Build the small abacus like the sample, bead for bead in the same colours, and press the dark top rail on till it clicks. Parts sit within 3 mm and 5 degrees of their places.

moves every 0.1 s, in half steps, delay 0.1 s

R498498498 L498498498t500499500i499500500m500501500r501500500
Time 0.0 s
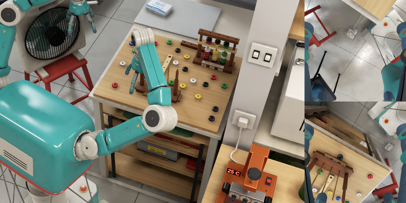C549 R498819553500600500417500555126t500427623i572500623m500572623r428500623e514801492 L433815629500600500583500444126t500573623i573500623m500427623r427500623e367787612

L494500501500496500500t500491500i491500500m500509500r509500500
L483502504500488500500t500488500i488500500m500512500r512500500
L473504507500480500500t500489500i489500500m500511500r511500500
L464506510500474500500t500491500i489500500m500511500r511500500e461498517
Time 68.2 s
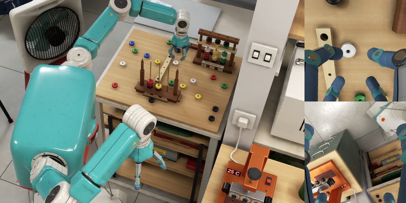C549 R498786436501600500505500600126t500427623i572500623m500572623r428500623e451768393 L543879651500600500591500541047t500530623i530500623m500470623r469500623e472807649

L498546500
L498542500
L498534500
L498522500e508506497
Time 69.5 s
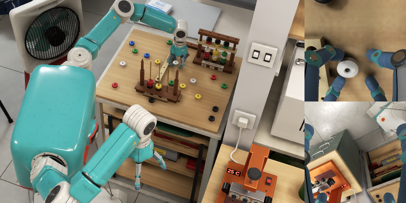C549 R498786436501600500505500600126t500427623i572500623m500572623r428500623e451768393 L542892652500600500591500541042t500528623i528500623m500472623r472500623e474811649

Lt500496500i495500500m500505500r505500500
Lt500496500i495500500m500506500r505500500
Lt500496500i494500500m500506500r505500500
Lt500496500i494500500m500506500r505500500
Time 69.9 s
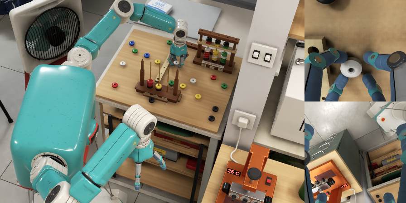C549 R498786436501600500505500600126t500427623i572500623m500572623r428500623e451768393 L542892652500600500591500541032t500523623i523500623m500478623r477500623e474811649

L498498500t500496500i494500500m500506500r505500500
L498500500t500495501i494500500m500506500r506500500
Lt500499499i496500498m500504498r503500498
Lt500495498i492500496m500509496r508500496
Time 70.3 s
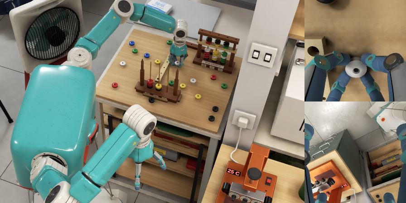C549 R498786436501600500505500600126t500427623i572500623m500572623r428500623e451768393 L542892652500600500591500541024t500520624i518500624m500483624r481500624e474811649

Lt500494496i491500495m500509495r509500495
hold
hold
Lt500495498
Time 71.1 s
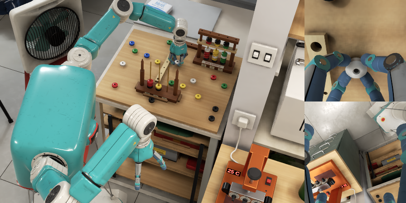C549 R498786436501600500505500600126t500427623i572500623m500572623r428500623e451768393 L541889651500600500591500541022t500519623i517500623m500484623r482500623e473810649

L482428467
L474420452500500502500
L469416442
L468418437
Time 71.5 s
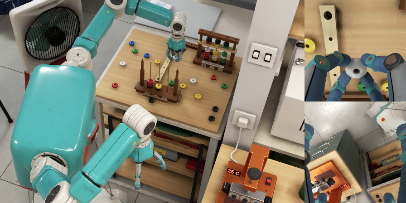C549 R498786436501600500505500600126t500427623i572500623m500572623r428500623e451768393 L537873643500600500591500541022t500519623i517500623m500484623r482500623e467805651

L468418437
L466418437
L466420435
L468420435
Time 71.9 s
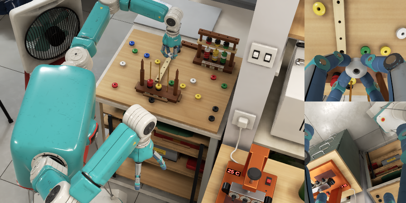C549 R498786436501600500505500600126t500427623i572500623m500572623r428500623e451768393 L530856629500600500591500541022t500519623i517500623m500484623r482500623e461800652

L466422433
L464428431
L464446433
L469466440e505482491
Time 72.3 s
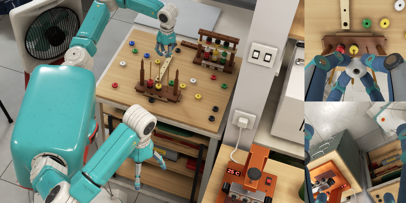C549 R498786436501600500505500600126t500427623i572500623m500572623r428500623e451768393 L523840615500600500591500541022t500519623i517500623m500484623r482500623e460796651

L476484453
L480492465
L488498480
L497498494i492501496r508501497
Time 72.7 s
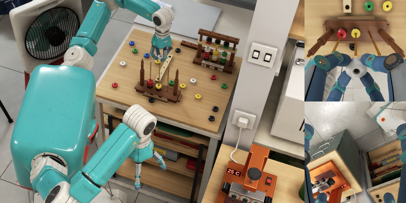C549 R498786436501600500505500600126t500427623i572500623m500572623r428500623e451768393 L518837605500600500591500541022t500519623i517500623m500484623r482500623e461793650

hold
hold
L498518502
L496534501i492501497r508501497
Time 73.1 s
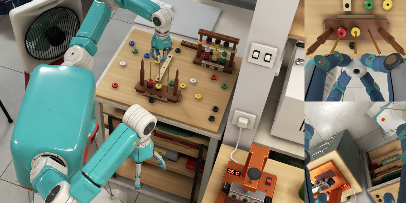C549 R498786436501600500505500600126t500427623i572500623m500572623r428500623e451768393 L518838605500600500591501541022t500519623i517500623m500484623r482500623e461793650

L496534499
L498524500i492501497r508501496
L498518500i492501497r508501497
L498518500i492501497r508501497
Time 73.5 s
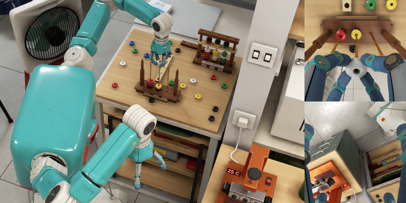C549 R498786436501600500505500600126t500427623i572500623m500572623r428500623e451768393 L517845605499600500591501541022t500519623i517500623m500484623r482500623e461795650

L500526500i492501497r508501497
L500536502i492501497r508501497
L498556500i492501496r508501496
L498574500i492501496r508501496
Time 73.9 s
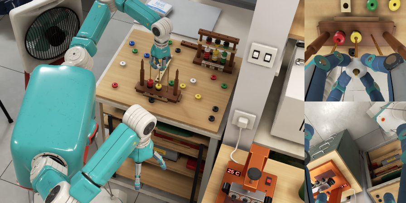C549 R498786436501600500505500600126t500427623i572500623m500572623r428500623e451768393 L518852605499600500591501541022t500519623i517500623m500484623r482500623e461796651

L498572500i492502497r508501497
L498556500t500494497i492502497r508502497
L498528500i492502497r508502497
Li492502497r508502497
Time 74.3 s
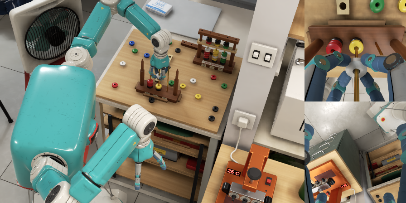C549 R498786436501600500505500600126t500427623i572500623m500572623r428500623e451768393 L517867605499600500591501541022t500519623i517500623m500484623r482500623e463800651

L498498500i492502497r508502497
Li492502497r508502497
Lt500496498i494501497m500506497r506501497
Lt500499499i498500499m500502499r502500499
Lt500501500i501500500m500499500r499500500
Lt500502500i502500500m500498500r498500500
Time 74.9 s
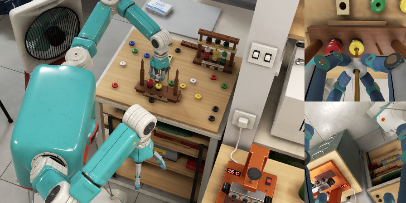C549 R498786436501600500505500600126t500427623i572500623m500572623r428500623e451768393 L517867605499600500591501541023t500520622i518500623m500483623r481500623e463800651

Lt500503500i503500500m500497500r497500500
Lt500504500i504500500m500496500r496500500
Lt500512500i513500500m500486500r488500500
Lt500515501i517500500m500482500r484500500
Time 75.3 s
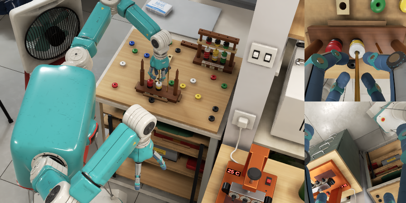C549 R498786436501600500505500600126t500427623i572500623m500572623r428500623e451768393 L517867605499600500591501541031t500523623i521500623m500480623r478500623e463800651

Li515500500r486500500
Lt500507500
hold
hold
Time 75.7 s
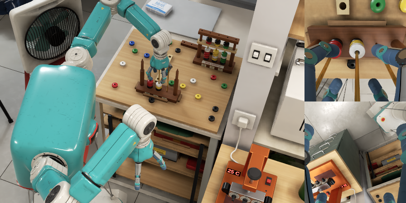C549 R498786436501600500505500600126t500427623i572500623m500572623r428500623e451768393 L517867605499600500591501541061t500537623i537500623m500463623r463500623e463800651

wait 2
L500496500
L500486500
L498472500
L498454500
L500438500e492482497
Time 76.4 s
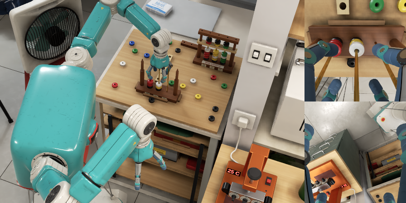C549 R498786436501600500505500600126t500427623i572500623m500572623r428500623e451768393 L517864605499600500591501541062t500538623i538500623m500463623r463500623e462799651

L504420501e495478493
L512408500e503478490
L535416494e527480481
L562434492e548480470
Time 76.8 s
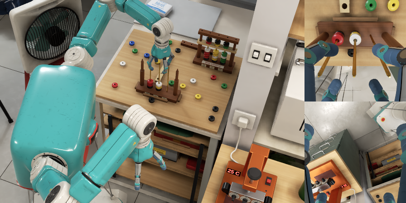C549 R498786436501600500505500600126t500427623i572500623m500572623r428500623e451768393 L519848605500600500591500541062t500538623i538500623m500463623r463500623e462795650

L582460488
L592480488
L594496488500500498500
L594506488
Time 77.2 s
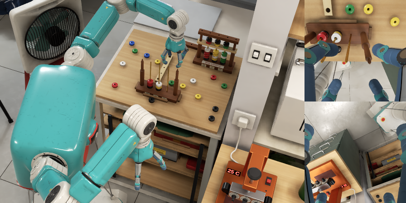C549 R498786436501600500505500600126t500427623i572500623m500572623r428500623e451768393 L535839602499600499591501541062t500538623i538500623m500463623r463500623e475792642

L588524487
L580542488502500498500
L562564492
L545580494e531530476
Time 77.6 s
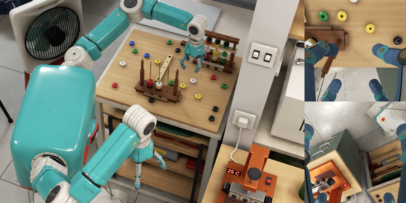C549 R498786436501600500505500600126t500427623i572500623m500572623r428500623e451768393 L554844599499600500591501541062t500538623i538500623m500463623r463500623e489796631

L529590498
L518588498
L512580500
L508568499
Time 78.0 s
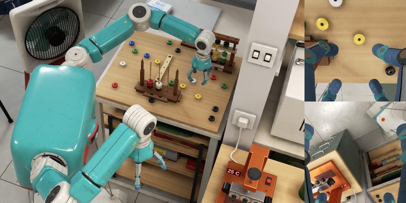C549 R498786436501600500505500600126t500427623i572500623m500572623r428500623e451768393 L562863598500600500591500541062t500538623i538500623m500463623r463500623e495803627

L504550499
L502534498
L500516500
hold
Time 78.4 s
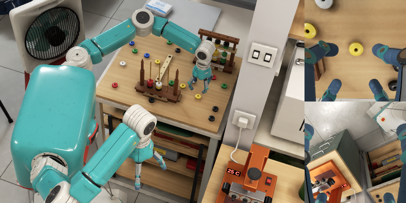C549 R498786436501600500505500600126t500427623i572500623m500572623r428500623e451768393 L564875598500600500591500541062t500538623i538500623m500463623r463500623e498809626

hold
hold
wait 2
L500494500
hold
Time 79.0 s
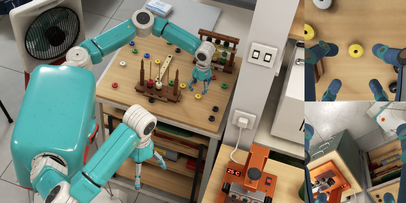C549 R498786436501600500505500600126t500427623i572500623m500572623r428500623e451768393 L564876598500600500591500541062t500538623i538500623m500463623r463500623e498809626

hold
hold
L498516498t500495500i495500500m500505500r505500500
L497534496
L497546496500502500500i495500500m500506500r505500500
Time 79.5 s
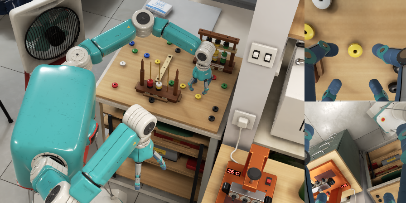C549 R498786436501600500505500600126t500427623i572500623m500572623r428500623e451768393 L564877598500600500591500541061t500537623i537500623m500463623r463500623e498810626

L498548498t500495500i494500500m500506500r505500500
L498542500t500496500i494500500m500506500r505500500
L498534500t500496500i494500500m500506500r505500500
L498522500t500496500i494500500m500506500r505500500
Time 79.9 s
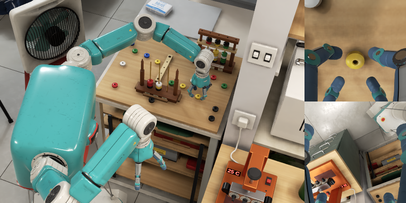C549 R498786436501600500505500600126t500427623i572500623m500572623r428500623e451768393 L564888597500600500592500540047t500531623i530500623m500470623r469500623e499815625

L498512500t500496500i494500500m500506500r505500500
L498506500t500496500i494500500m500506500r505500500
Lt500496500i494500500m500506500r505500500
Lt500496500i494500500m500506500r505500500
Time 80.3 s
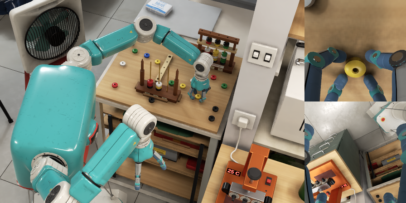C549 R498786436501600500505500600126t500427623i572500623m500572623r428500623e451768393 L564892597500600500592500540036t500526623i524500623m500476623r475500623e500817625

L500498500t500496500i494500500m500506500r505500500
Lt500496500i494500499m500506499r505500500
Lt500496500i494500499m500506499r505500500
Lt500496501i499500500m500506500r503500500
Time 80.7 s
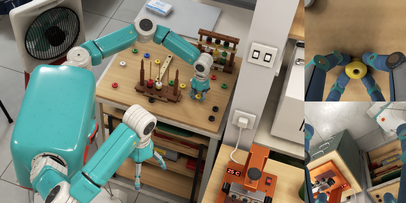C549 R498786436501600500505500600126t500427623i572500623m500572623r428500623e451768393 L564892597500600500591500540026t500521623i518500624m500482624r480500623e500817625

L498496502t500499500i499500499m500501499r502500499
L498488502t500497498i493500497m500506497r507500497
L498476502t500494497i489500495m500510495r510500496
L496454499
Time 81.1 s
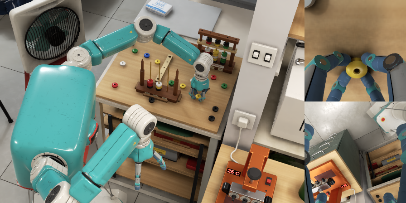C549 R498786436501600500505500600126t500427623i572500623m500572623r428500623e451768393 L564891597500600500592500540024t500520623i517500623m500483624r481500624e499817625

L494438499t500495498i491500496m500509496r509500496
L490420501
L486406502
L482398502e479446509
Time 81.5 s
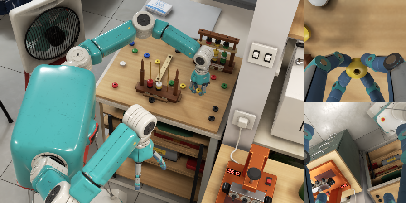C549 R498786436501600500505500600126t500427623i572500623m500572623r428500623e451768393 L563879597500600500592500540022t500519623i516500623m500484623r481500623e497811627

L479398503
L475398505
L469400504
L457404505
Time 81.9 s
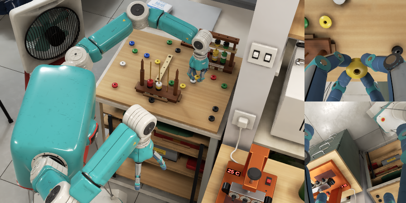C549 R498786436501600500505500600126t500427623i572500623m500572623r428500623e451768393 L558858598500600500592500540022t500519623i516500623m500484623r481500623e492800630

L445414507
L428432513
L413450515
L403470514
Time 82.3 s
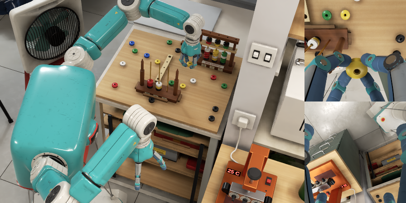C549 R498786436501600500505500600126t500427623i572500623m500572623r428500623e451768393 L547840600501600500592499540022t500519623i516500623m500484623r481500623e483793636

L399486513
L409498515
L426502513498498502500
L445504507
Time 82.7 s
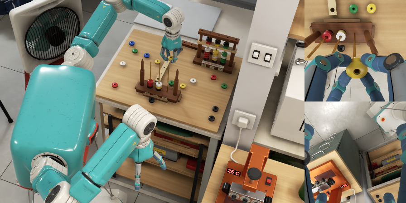C549 R498786436501600500505500600126t500427623i572500623m500572623r428500623e451768393 L527836603501600500591499540022t500519623i516500623m500484623r481500623e468792646

L461504505
L479502503
hold
hold
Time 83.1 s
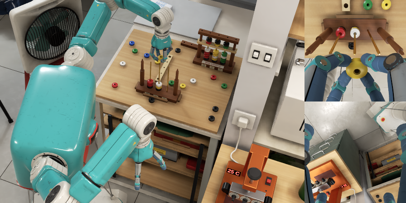C549 R498786436501600500505500600126t500427623i572500623m500572623r428500623e451768393 L518837605500600500591500541022t500519623i516500623m500484623r481500623e461794650

hold
hold
hold
L496516501
L494534501
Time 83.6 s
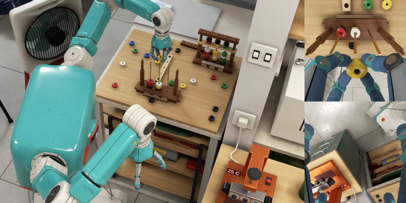C549 R498786436501600500505500600126t500427623i572500623m500572623r428500623e451768393 L518837605500600500591500541022t500519623i516500623m500484623r481500623e461794650

L496534501
L498524502
L498518500
L498518500
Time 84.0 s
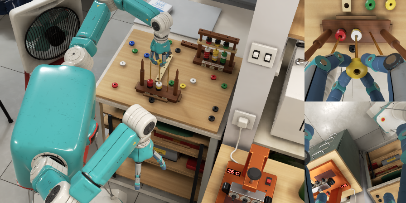C549 R498786436501600500505500600126t500427623i572500623m500572623r428500623e451768393 L517844605500600500591500541022t500519623i516500623m500484623r481500623e460795651

L498524500
L498536500e500500500
L500558500
L500572500
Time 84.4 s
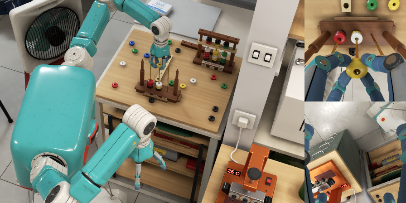C549 R498786436501600500505500600126t500427623i572500623m500572623r428500623e451768393 L517851605500600500591500541022t500519623i516500623m500484623r481500623e460796651

L498570500
L498556500
L498530500
hold
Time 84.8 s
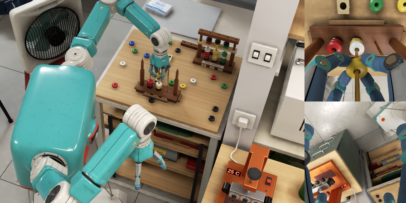C549 R498786436501600500505500600126t500427623i572500623m500572623r428500623e451768393 L517865605500600500591500541022t500519623i516500623m500484623r481500623e462799651

hold
hold
Lt500497498i496500498m500504498r504500498
Lt500501500i499500500m500501500r501500500
Lt500502500i502500500m500498500r499500500
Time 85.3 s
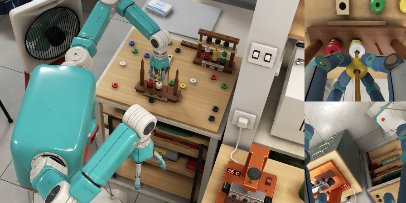C549 R498786436501600500505500600126t500427623i572500623m500572623r428500623e451768393 L517867605500600499591500541023t500520623i517500623m500484623r481500623e462799651

Lt500503500i503500500m500497500r497500500
Lt500504500i504500500m500496500r496500500
Lt500505500i508500500m500492500r494500500
Lt500503500
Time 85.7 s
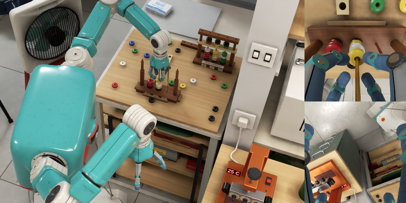C549 R498786436501600500505500600126t500427623i572500623m500572623r428500623e451768393 L517867605500600499591500541030t500523623i520500623m500481623r478500623e462799651

Li505500500r497500500
hold
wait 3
L498492500
L498480500
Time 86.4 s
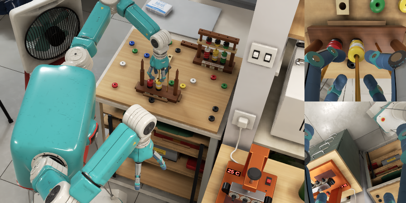C549 R498786436501600500505500600126t500427623i572500623m500572623r428500623e451768393 L517867605500600499591500541038t500525623i526500623m500474624r474500623e462799651

L498462500
L500446500
L499428504
L499412508
